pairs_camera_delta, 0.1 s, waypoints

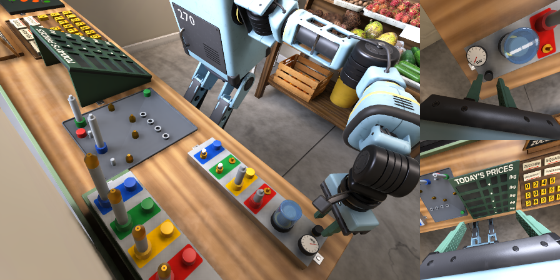R -402 -516 676, -12 67 73, -68 -59 43, 110. L 261 190 545, -12 67 73, -10 -74 66, 32. Base. Camera 575, 12 -67 -73

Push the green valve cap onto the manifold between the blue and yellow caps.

R: position x=+0 y=+0 z=+0 rotation rx=+0.2 ry=+0.0 rz=+0.0 | L: position x=-11 y=-40 z=-18 rotation rx=+0.3 ry=+0.0 rz=+0.2 | base forward=-1 left=+0 turn_left=+0.0
